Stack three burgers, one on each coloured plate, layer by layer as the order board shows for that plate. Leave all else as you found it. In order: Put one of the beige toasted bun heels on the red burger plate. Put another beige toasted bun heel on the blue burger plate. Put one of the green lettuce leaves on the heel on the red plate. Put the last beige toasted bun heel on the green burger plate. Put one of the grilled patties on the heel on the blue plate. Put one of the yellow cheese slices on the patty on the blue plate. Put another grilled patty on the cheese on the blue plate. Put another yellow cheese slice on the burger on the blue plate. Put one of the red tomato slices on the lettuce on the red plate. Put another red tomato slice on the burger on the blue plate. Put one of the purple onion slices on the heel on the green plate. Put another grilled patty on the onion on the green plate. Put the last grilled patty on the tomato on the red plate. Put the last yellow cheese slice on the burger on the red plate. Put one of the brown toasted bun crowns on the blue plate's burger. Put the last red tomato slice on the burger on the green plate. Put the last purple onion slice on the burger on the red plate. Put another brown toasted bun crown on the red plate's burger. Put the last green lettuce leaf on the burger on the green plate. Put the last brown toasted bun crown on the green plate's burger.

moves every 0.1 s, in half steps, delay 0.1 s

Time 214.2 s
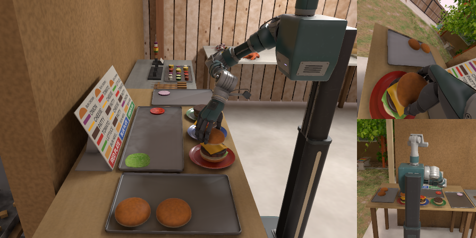C526 R539637497499600499441499420087t515495624i521598626m504597625r487593622l473592608e555591600

R506494611e551456608
R506494611
R505494610502502499500
R505496610
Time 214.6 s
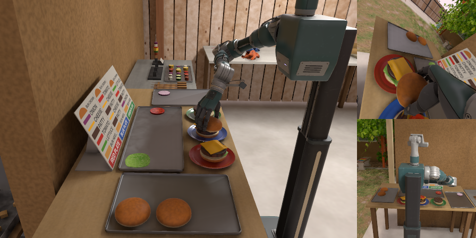C526 R540636521499600500440499420087t515495624i521598626m504597625r487593622l473592608e567582622

R504502604
R504512593
R505524563
R503530530
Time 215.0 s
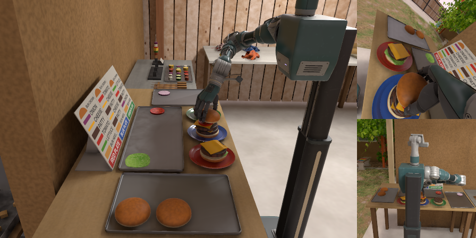C526 R540638540499600500439500421087t515495624i521598626m504597625r487593622l473592608e581572635

R501522508
hold
hold
hold
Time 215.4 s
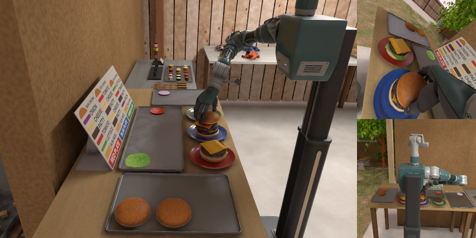C526 R540641541500600500439500421087t515495624i521598626m504597625r487593622l473592608e582572636

hold
hold
R503498495
hold
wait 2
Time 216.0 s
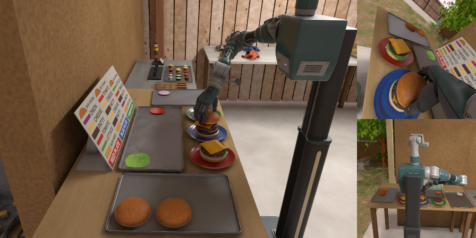C526 R540641541500600500439500421087t515495624i521598626m504597625r487593622l473592608e582572635

Rt499500500i500501499m500501500r500501500l499503499
R501496497t500495498i500506498m500506499r500508499l500506498
R501488497t500489496i500511496m500512498r500515497l499513493
R501474497t500488496i500511496m500513497r501515497l500511494
R504448499m500508498r501511498l500509495
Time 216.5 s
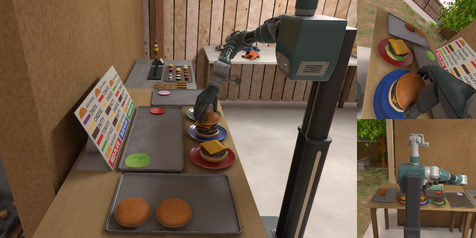C526 R540639541500600500439500421096t515486621i521608622m504609623r487607620l473601604e582571636

R504428499i500503499r500505499l500505497e499462511
R501446497l500504497
Rl499504497
R501498497
